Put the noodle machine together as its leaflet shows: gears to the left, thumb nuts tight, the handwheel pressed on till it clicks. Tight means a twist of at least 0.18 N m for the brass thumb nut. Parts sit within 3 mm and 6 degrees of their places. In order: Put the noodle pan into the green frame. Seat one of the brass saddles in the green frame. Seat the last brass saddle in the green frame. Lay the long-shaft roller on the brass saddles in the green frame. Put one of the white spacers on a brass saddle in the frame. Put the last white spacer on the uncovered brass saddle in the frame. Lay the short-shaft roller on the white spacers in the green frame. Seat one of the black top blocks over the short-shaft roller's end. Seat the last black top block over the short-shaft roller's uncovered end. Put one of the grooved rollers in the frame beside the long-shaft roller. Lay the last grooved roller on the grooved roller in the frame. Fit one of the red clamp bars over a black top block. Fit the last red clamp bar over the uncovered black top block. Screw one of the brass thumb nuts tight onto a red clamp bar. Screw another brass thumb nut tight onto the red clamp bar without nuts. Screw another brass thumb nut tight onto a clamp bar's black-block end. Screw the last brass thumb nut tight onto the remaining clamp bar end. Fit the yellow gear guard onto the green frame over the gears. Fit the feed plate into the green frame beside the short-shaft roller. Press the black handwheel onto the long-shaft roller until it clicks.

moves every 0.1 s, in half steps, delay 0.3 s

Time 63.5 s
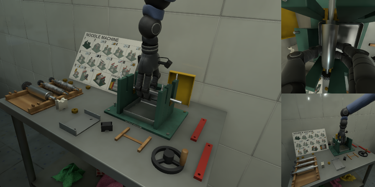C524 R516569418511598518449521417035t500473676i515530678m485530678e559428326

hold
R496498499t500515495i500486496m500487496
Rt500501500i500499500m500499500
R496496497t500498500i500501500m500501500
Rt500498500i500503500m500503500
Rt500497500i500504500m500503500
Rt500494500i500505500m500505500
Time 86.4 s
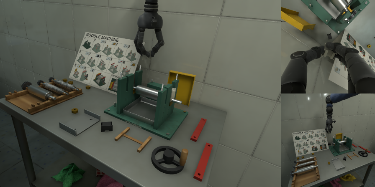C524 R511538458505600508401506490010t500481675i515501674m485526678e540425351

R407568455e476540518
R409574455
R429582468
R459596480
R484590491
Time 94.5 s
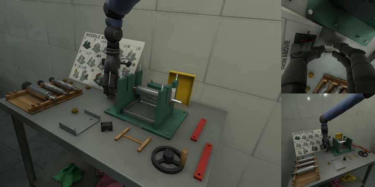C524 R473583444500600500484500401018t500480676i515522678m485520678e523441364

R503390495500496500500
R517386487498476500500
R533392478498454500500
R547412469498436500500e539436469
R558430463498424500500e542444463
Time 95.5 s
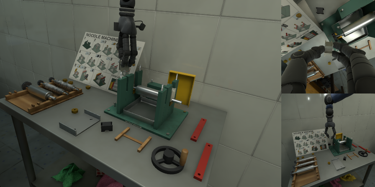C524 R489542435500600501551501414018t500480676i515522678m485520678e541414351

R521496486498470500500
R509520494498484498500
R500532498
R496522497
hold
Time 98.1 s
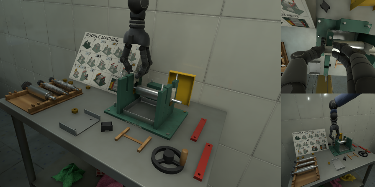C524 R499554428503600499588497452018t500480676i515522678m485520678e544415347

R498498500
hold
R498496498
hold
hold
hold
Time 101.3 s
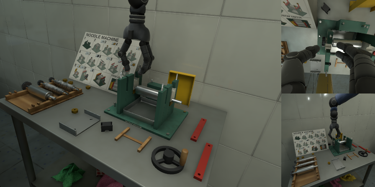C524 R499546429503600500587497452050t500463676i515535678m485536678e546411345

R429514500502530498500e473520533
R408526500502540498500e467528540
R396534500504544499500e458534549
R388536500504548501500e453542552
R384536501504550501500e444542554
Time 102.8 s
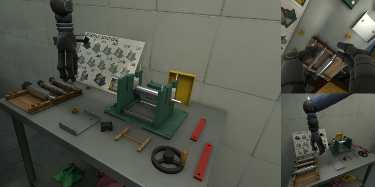C524 R429562431505600505501505400051t500462676i515536678m485536678e509431376

R402532499506542501500e418542524
R423524499504532501500
R447514500504522503500
R474506499502512502500
hold
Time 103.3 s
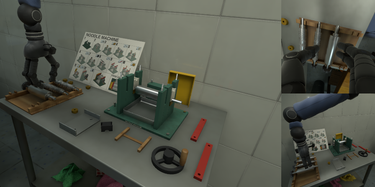C524 R399572431505600507457508410051t500462676i515536678m485536678e486445385

hold
hold
R500522498
R502546498
R502552498
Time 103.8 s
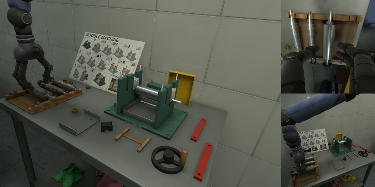C524 R393574431504600507448509415051t500462676i515536678m485536678e480448386

R500540500502498500500
R500522500
hold
hold
hold
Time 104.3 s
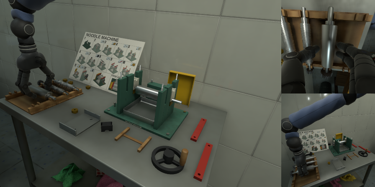C524 R393585432505600507449508415051t500462676i515536678m485536678e479454385

Rt500504500i500495500m500496500
Rt500505500m500495500
Ri500494500m500495500
Rt500505500i500495500m500495500
Rt500504500i500495500m500495500
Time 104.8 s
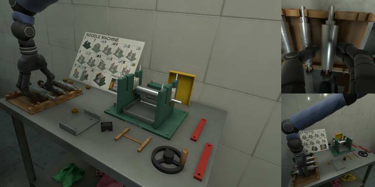C524 R393585432504600508449509415050t500463676i515535678m485535678e479454384

Rt500504500i500499500m500495500
Rt500505499i500495499m500496499
Rt500517495i500486496m500487496
Rt500527489i500477492m500478492
Rt500530487i500474491m500476491
Rt500531487i500473491m500474491
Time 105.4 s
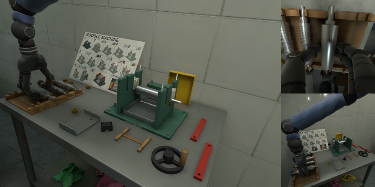C524 R393585432504600508449509415037t500470677i515529679m485529678e479454384

Rt500530487
hold
Rm500475491
hold
R498492498
R496468497
R497436495
R495400497e514444511
R499372496e518428512
R509360496e525426507
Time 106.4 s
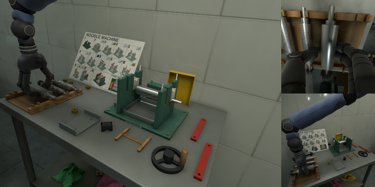C524 R393583432504600508449509415034t500472676i515528678m485528678e479454384

R525366495e537430499
R559394491498500500500e560442485
R594420490e585446470
R615450486496502501500e591420465
R624468484e585410462
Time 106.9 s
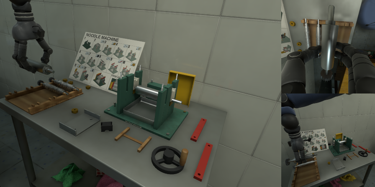C524 R397552430504600508449509415034t500472676i515528678m485528678e487436386

R625474484496500501500e589438452
R625476484e595470441
R625478484498500502500e597482434
R625474486498500502500e591482430
R624476484e583486429
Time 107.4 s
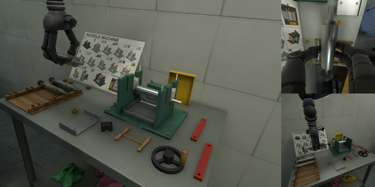C524 R430543427504600506448507415034t500472676i515528678m485528678e511418375

R624478484498500500500e578492428
R624476484498500502500
R624476484496502501500
R623474486
R621476485498500500500e552486433
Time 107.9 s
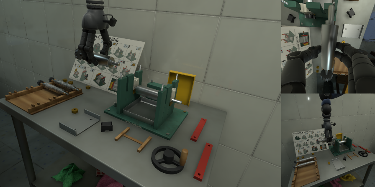C524 R465539423502600504448505414034t500472676i515528678m485528678e536414356

R621478485e548482434
R621480485498500500500e543488437
R611492483
R592508488498502500500
R555544492
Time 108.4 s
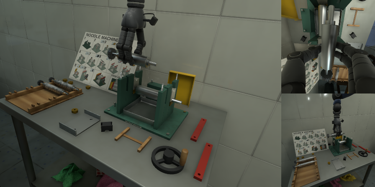C524 R496536420501600502448502415034t500472676i515528678m485528678e553411336

R519572498500500500500
R500570500
R496550497
R495520497
hold
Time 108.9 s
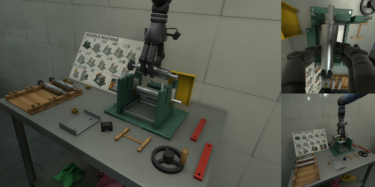C524 R517548418500600500448500415034t500472676i515528678m485528678e558415328

hold
hold
hold
R498494498
R499498496500498498500
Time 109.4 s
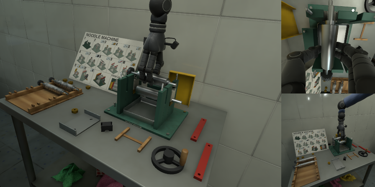C524 R517554418500600500447500415034t500472676i515528678m485528678e557419329

R499500496
R497500495
R496500497
R496500497
R498500498
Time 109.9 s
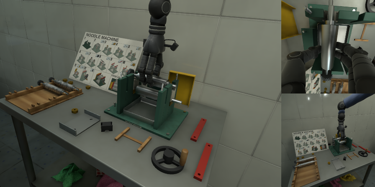C524 R517555418501600500448501414034t500472676i515528678m485528678e557420329

R498500498
R498500498
R498500498
hold
R496492497
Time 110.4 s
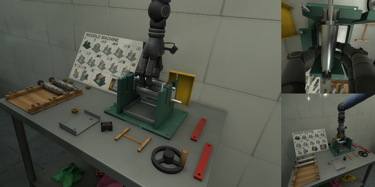C524 R517558417501600500448501414034t500472676i515528678m485528678e557421330

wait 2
R498500500t500516495i500486496m500487497
Rt500499500i500499500m500499500
R496498497t500498500i500501500m500501500
Rt500497500i500502500m500502500
Rt500497500i500503500m500504500
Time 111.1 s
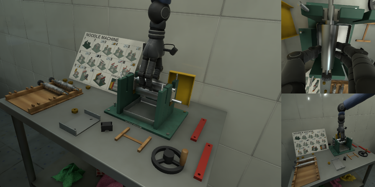C524 R517559418501600501448501414034t500472676i515528678m485528678e556422330

Rt500494500i500507500m500506500
Rt500495500
Ri500504499
Ri500501499
hold
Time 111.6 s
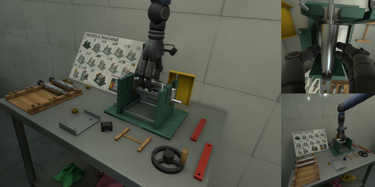C524 R516559418501600500448501414046t500465676i515534679m485534678e556422330

hold
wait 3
R498468498
R498436498
R498410498
R493398493500498500500
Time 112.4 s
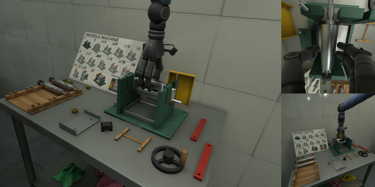C524 R516559417501600500448501414050t500463676i515536678m485536678e556422330

R476400479500488500500
R455420460498478500500
R431466439498464500500
R415512424496454499500e502496498
R409534417496450501500e499504504
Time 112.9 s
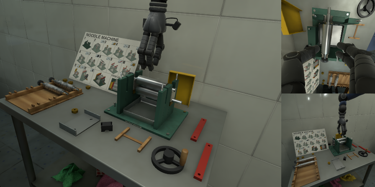C524 R515537416501600502452502413050t500463676i515536678m485536678e560414324

R407534416498450502500e497514505
R409540417498450502500e498520510
R412548419498452502500e493520517
R429572435500462502500
R450596455500474502500
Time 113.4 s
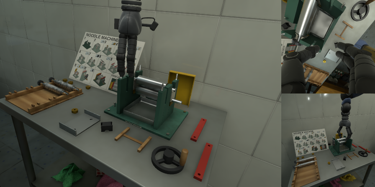C524 R491540394501600501495501400050t500463676i515536678m485536678e561413323

R474610476500486502500
R489608492e484552519
R498584498
R500556498
R500526498
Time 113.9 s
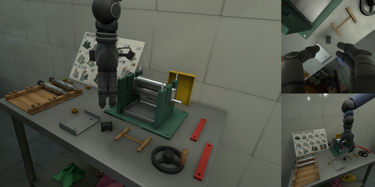C524 R477561382501600500522500402050t500463676i515536678m485536678e556424330

R498506498
hold
R498496498500500500500
R498502500t500503500i500496500m500495500
R500522500t500504500i500495500
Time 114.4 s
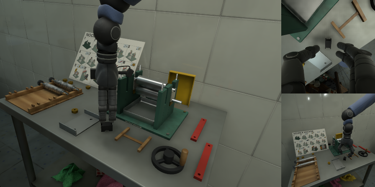C524 R477575382500600500522500402050t500463676i515536678m485536678e554430333

R500544500500498500500t500504500m500495500
R500550500t500504500i500496500m500495500
R498542498t500504500i500496500m500496500e490520510
R499522496t500501500i500501500m500499500
Rt500507499i500495499m500494499
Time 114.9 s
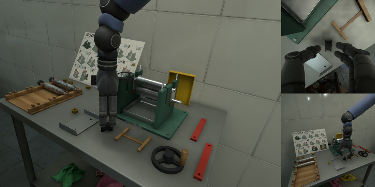C524 R478582382500600500523500403042t500467676i515531678m485531678e553433334

Rt500502500i500498500m500499500
Rt500507498i500494499m500493498
Rt500502501i500498501m500497500
R498498500t500503501i500497501m500496501
Rt500502502i500497501m500497501
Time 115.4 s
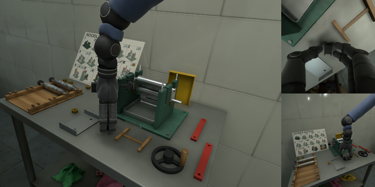C524 R478586382500600500522500403031t500473676i515527677m485526678e552436335

Rt500504500i500495500m500496500
Rt500505500i500494500m500494500
Rt500501500i500494500m500499500
Rt500504499i500497499m500497499
Rt500511496i500493497m500493497
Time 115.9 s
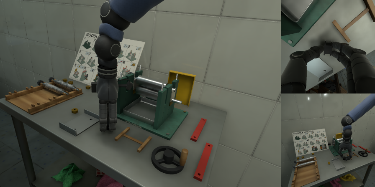C524 R478587382500600500522500403022t500477677i515522678m485521678e551436335

Rt500518493i500489495m500488495
Rt500518492i500488495m500487495
Rt500518493i500487495m500486495
hold
Ri500486495
